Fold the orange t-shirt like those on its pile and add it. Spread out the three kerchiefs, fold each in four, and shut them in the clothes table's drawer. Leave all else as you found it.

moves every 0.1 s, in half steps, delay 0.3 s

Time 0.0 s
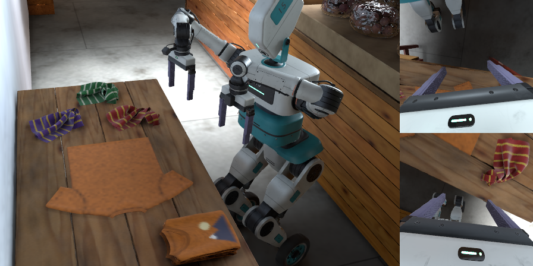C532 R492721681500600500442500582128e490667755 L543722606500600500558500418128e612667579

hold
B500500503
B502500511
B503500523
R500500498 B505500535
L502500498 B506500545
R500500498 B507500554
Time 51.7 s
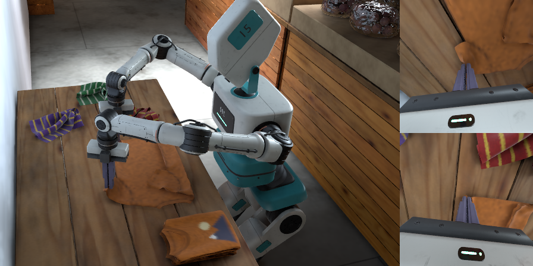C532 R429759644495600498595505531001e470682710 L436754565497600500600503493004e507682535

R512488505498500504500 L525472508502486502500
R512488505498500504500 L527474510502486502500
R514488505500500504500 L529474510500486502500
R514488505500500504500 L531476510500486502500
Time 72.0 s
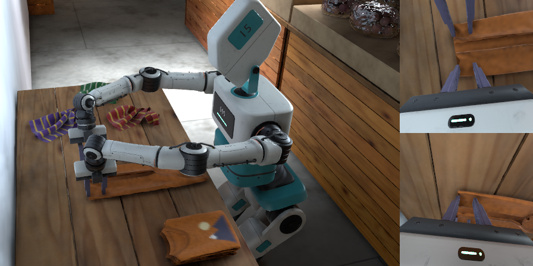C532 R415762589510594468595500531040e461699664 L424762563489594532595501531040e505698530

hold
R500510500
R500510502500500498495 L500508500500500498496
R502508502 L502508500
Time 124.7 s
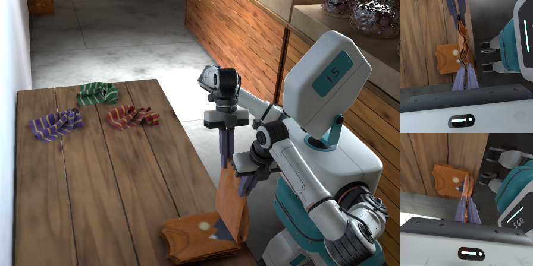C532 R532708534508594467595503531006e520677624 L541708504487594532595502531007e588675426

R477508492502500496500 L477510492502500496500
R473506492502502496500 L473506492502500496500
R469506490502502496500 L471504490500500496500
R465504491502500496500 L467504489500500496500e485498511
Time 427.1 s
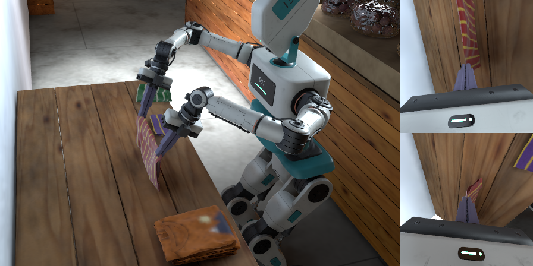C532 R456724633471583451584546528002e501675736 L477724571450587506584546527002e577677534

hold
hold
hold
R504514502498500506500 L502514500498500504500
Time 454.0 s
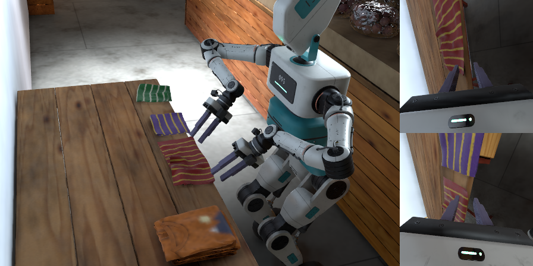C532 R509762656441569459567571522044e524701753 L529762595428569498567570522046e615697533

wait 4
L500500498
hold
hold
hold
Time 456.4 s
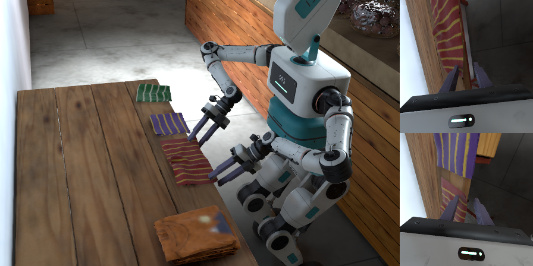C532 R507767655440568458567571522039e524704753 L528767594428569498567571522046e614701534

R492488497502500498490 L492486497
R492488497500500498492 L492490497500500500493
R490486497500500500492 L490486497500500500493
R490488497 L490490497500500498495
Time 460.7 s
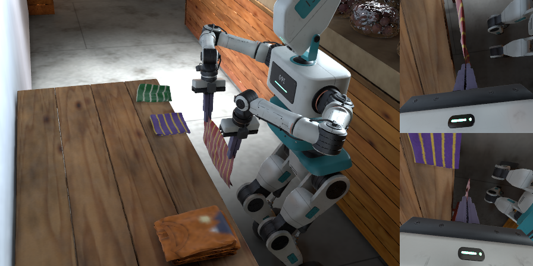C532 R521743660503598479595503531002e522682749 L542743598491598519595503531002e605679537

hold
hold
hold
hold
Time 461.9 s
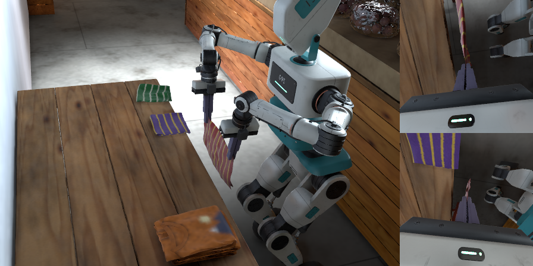C532 R521743660503598479595504531002e522682749 L542743598490598519595503531002e606679537

R490512495502500496500 L488512495502500496500
R477522492502500494500 L477522492502500494500
R471526490501500492500 L471526490502500494500
R471524490502500494500 L471524490502500494500
R471522492502500494500 L471522490502500494500
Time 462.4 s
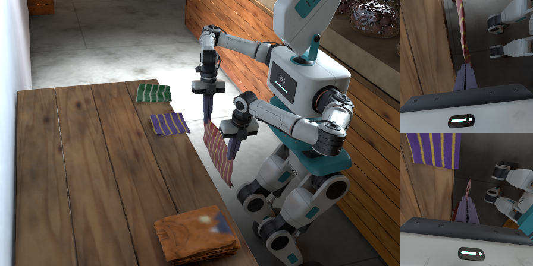C532 R521744660504598480595503531002e522683748 L541744598491598519595502531002e605680537

R471520490502500494500 L471522490502498494500
R469520490502500494500 L469518490502498494500
R469518490504500494500 L469518490502500494500
R467516491504500494500 L467516491504500494500
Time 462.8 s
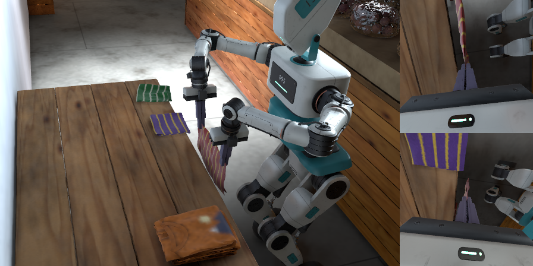C532 R513750657510598481595496531002e520687743 L534750595497598521595496531002e597682540

R467516489502500494500 L467516491502500494500
R467516489502500494500 L467514489502500496500
R467512489502500496500 L465514489502500496500
R467512489502500496500 L467512489502500494500
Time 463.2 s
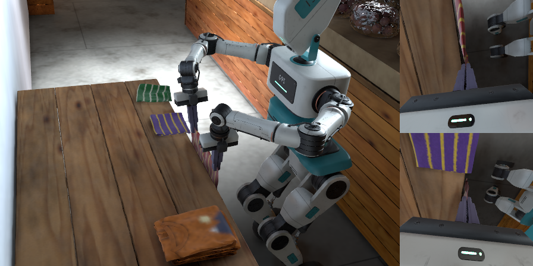C532 R506754655516597483594490531002e519689737 L527754593503597523594490531002e591685544

R467512491502502494500 L467510491502500494500
R467510491502502494500 L467510491502500496500
R467508491502500496500 L467510489502500496500
R467510489502500498500 L467510489500500496500
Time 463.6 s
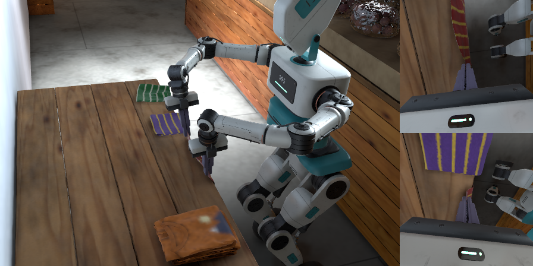C532 R500756653520597484594486531002e518691732 L520756591507597524594486531002e586686547

R469510488502500498500 L469510490500500496500
R469508490502500496500 L469510490500500496500
R467508491 L469508488502500496500
R467508491502500498500 L467506489
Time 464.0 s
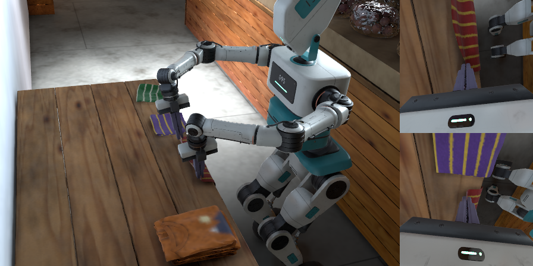C532 R492759650524596486593481530002e517693722 L512759589511596525593481531002e577689555

R467506491502500498500 L467506491500500496500
R469504490502500496500 L469506490500500496500
R471504490502500496500 L471506490500500496500
R483504493 L483502493
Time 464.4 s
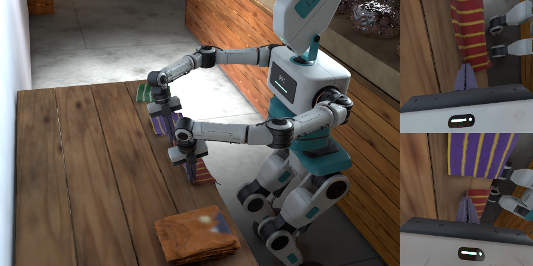C532 R486760648527595486593478531002e518694714 L506760586513595527593479530002e572691560

R494502498
hold
hold
hold
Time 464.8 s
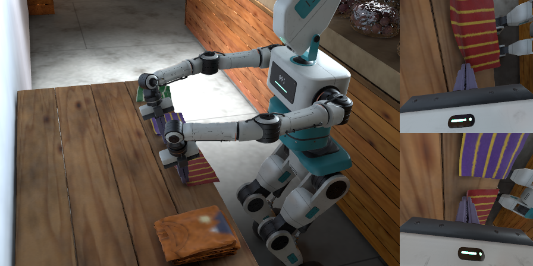C532 R481761647530595487592475530002e520695701 L501761585516595527592476530002e565693571

R494502498498500506510 L494500498498500504510
R488502497497500512524 L490500497499498510524
R486498497497502514500 L488498497497498512500
R486496497497500512526 L486496495497500514526
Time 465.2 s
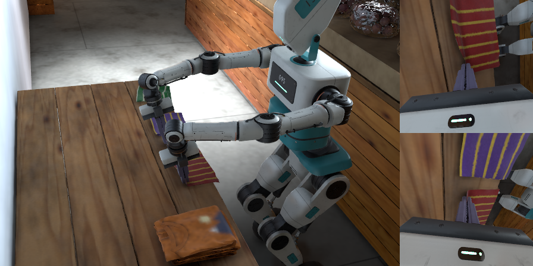C532 R481761647529595487592476530002e520695701 L501761585516595527592476530002e565693571

R486494495495500512500 L486494495495500514500
R486492495495500514500 L486492495495500514500
R484486495493500517500 L484486495495500516500
R483484493493500519500 L482484495495500518500
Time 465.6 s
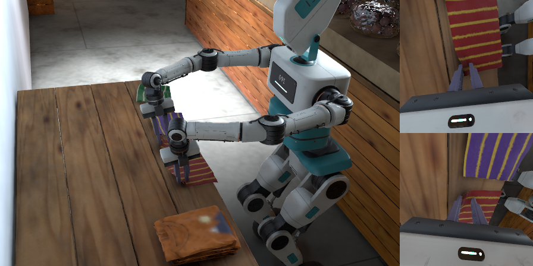C532 R477761646519597485594486531028e518693709 L498760584506597524594486531028e569691564

R490488495495500512500 L488488497497500512500
hold
hold
hold
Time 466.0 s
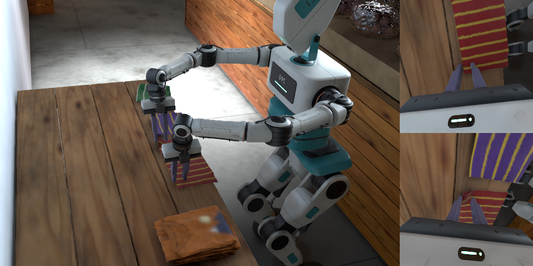C532 R474758644507598481595500531028e517691716 L494758583494598520595499532028e573688559

hold
R496484500498500504500 L496484498498500504500e508480495
R492468499499500508504 L494468496497500510500e511474487
R494462498499506508500e501472512 L496462496497500510500
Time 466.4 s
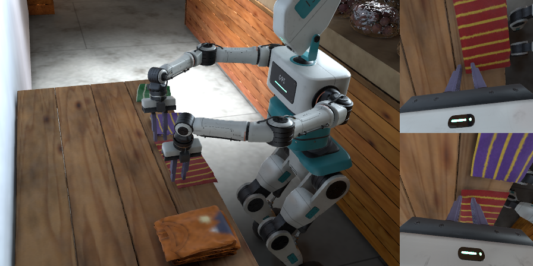C532 R474757644506598480595500531028e517691716 L494757583493598520595500532028e573688559

R500470496500514504508 L500468496499500508500
R506474496502522500500 L507470491498500506500
R514476495504528498504 L517472487500502504500
R523476490506530498500 L526472480500502504500
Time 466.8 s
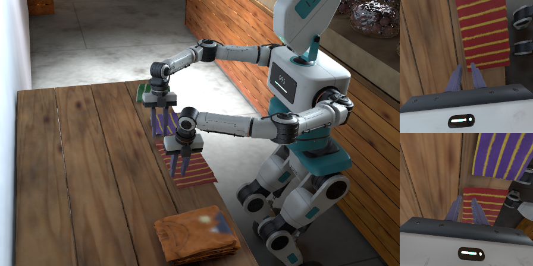C532 R473751644501598479596505528036e517688718 L493751582487598518595506532028e575684557

R529476488506530496504 L534474475500500504500
R537480483504530496500 L542474469500500504500
R545482480504530496504 L549476464502500504500
R553484480504530496500 L559478459502500504500
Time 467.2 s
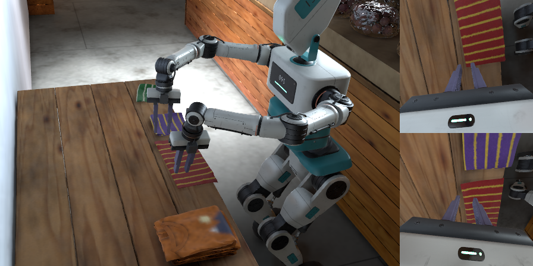C532 R477745642498598483600503504044e518682718 L499744578483597518594511531028e583681550

R553488480504528496500 L559482459
R533494487504518498500 L538490475500500502500
hold
L500500500
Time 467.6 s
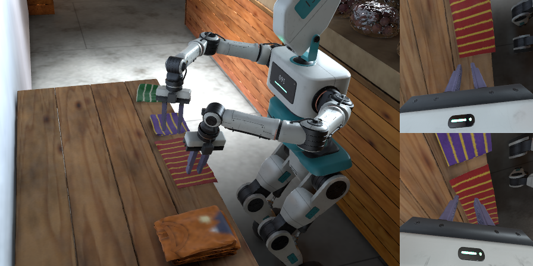C532 R488742638497599486598500482048e519678717 L511739569480596518594514531028e597680541

R500500500
R502500498500502500500
R505500486502512498500
R510502475504524496503
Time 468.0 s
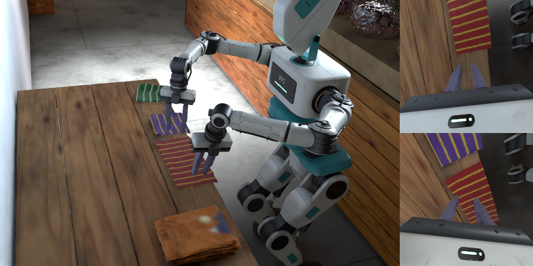C532 R489742637497599487598500479048e519678716 L512739568479596518594514531028e599680540

R514504469506532496500
R512504471506532498505
R512506473504532498500
R512508475504532498500
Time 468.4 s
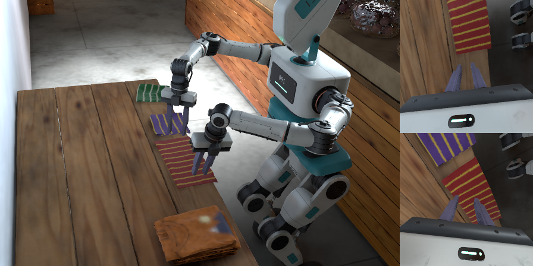C532 R491742633498599490593498464050e520678710 L512739568479596518594514531028e599680540

R512510477506532498500
R512510477506532496504
R512512479506532496500
R513514481506532498500
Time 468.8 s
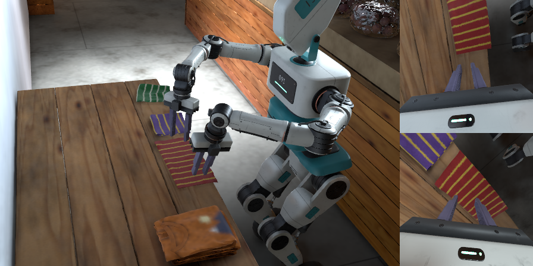C532 R494744627498600495582499442053e522678701 L512739568479596518594514531028e599680540

R513514483504532498500
R511516485502532498504
R511524485502532498500
R511530485502532500503
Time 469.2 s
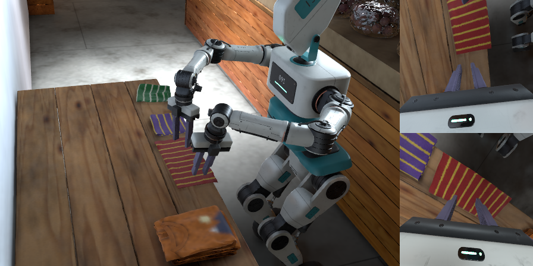C532 R497746623500600499565499424057e524679694 L512739568479596518594514531028e599680540

R511536487500532500500
R509536489498530500500
R506524494500518500500
hold
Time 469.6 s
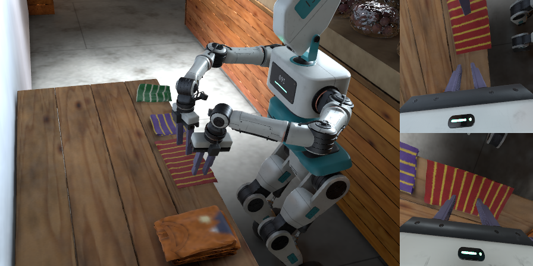C532 R499753620501600500544500410064e525682690 L512739568479596518594514531028e599680540

hold
hold
R498508500
R498518498500502502500
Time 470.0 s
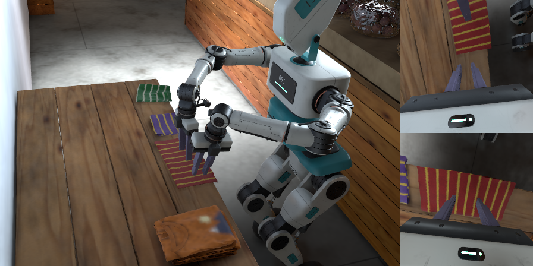C532 R500756619501600500537500407064e525683690 L512739568479596518594514531028e599680540

R498522498
R498522498500502500500
R496520500
R498520498500502500500
R500512498
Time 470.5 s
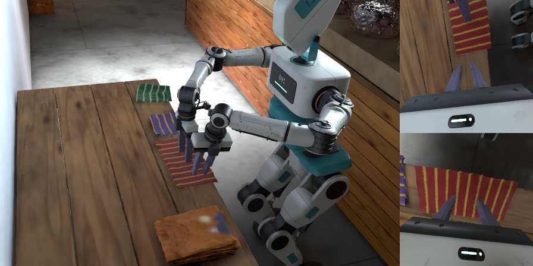C532 R500759619500600500536500407064e525685689 L512739568479596518594514531028e599680540

R500504500
hold
hold
hold
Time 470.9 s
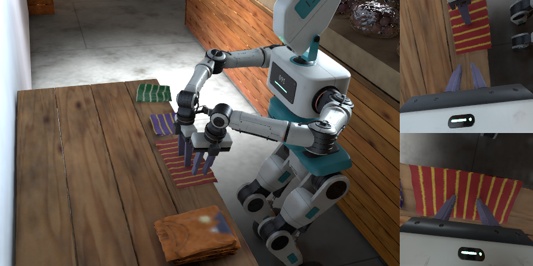C532 R499763619500600500535500406064e525687689 L512739568479596518594514531028e599680540

R500504500
R500508500
R500510500
R500510500
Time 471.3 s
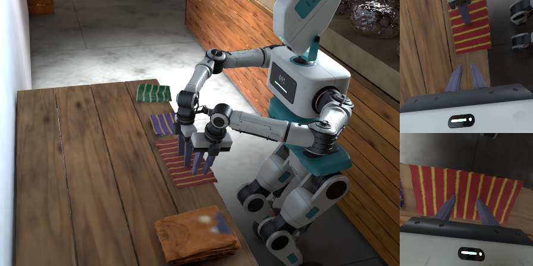C532 R499763619500600500535500406064e525687689 L512739568479596518594514531028e599680540

R500512500
R500512500500500500492
R500510500
hold
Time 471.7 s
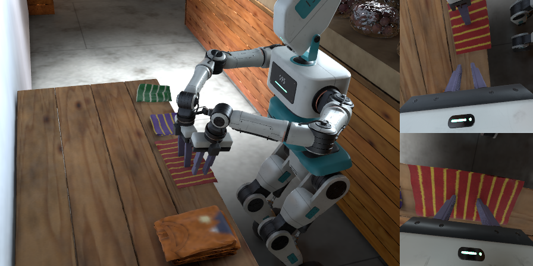C532 R499764619500600500535500406064e525688689 L512739568479596518594514531028e599680540

hold
hold
R500508500
R500508500500500500494
R500510500
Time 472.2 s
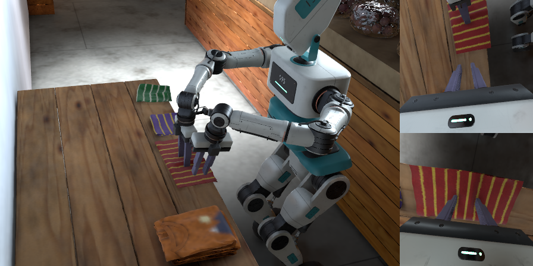C532 R499764619500600500535500406056e525688689 L512739568479596518594514531028e599680540

R500510500500500500493
hold
R500510502500500500494
hold
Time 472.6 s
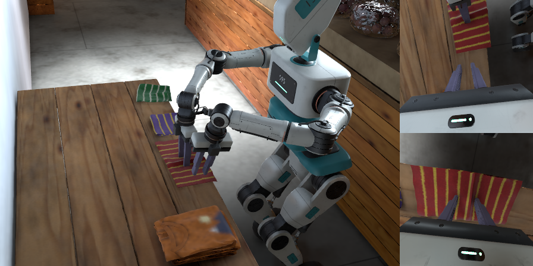C532 R499764619500600500534500406044e525688689 L512739568479596518594514531028e599680540

R500510500500500500493
hold
R502510500500500500493
hold
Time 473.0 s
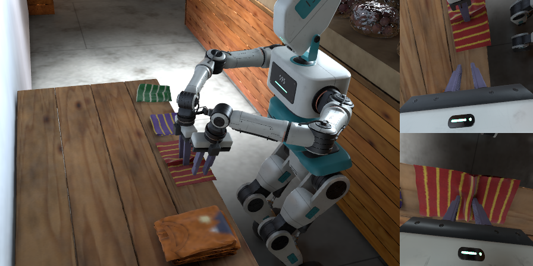C532 R499764619499600500534500406032e525687689 L512739568479596518594514531028e599680540

R500510500500500498494
hold
R502510500500500500493
hold
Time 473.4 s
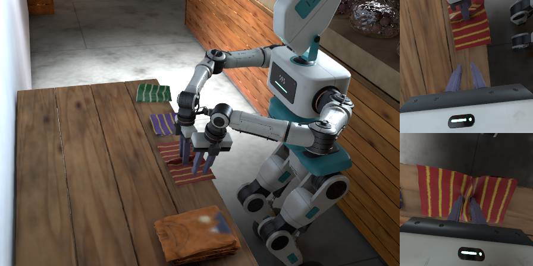C532 R499764619500600500534500406020e525688689 L512739568479596518594514531028e599680540

R502510500500500500494
hold
R502510500500498498494
R502510500500498498494
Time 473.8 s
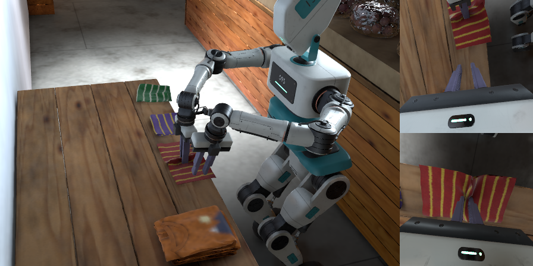C532 R499764619499600500534500406011e525687689 L512739568479596518594514531028e599680540

R502510500500500500495
R502510500500500500495
R500510500500500500495
hold
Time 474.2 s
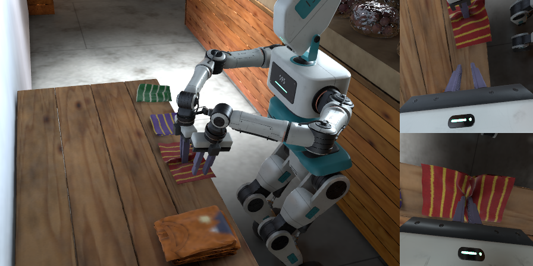C532 R499764619500600499535500406010e525688689 L512739568479596518594514531028e599680540

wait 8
R502496502
R502482502
R500472500
R500472500502500498500
R500474498
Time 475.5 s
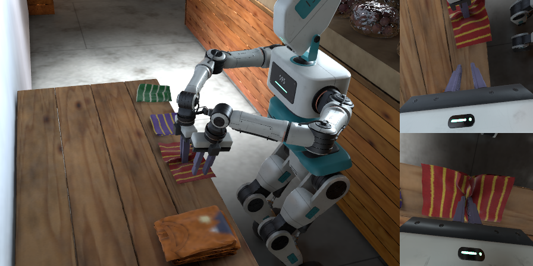C532 R499763619499600499535500406009e525686690 L512739568479596518594514531028e599680540

R500474498
R500476500
R500478500
R500486500
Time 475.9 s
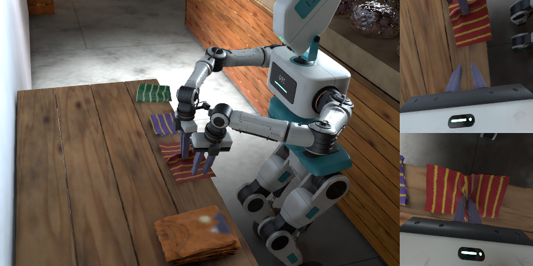C532 R499757619500600500535500406008e526684689 L512739568479596518594514531028e599680540

hold
hold
hold
hold
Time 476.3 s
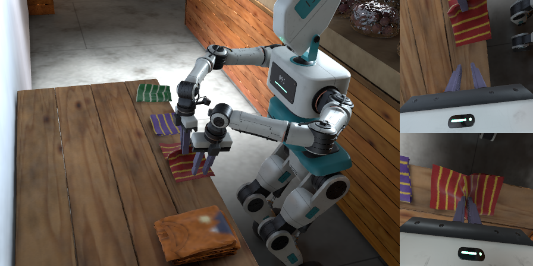C532 R499753619500600500535500406008e526682689 L512739568479596518594514531028e599680540

hold
hold
hold
hold
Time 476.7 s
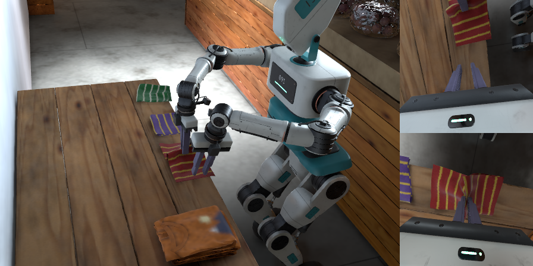C532 R499753619500600500535500406008e526682689 L512739568479596518594514531028e599680540

R500482502
R500464502
R500454500
R502456502
R502454502
R502452504500496500500
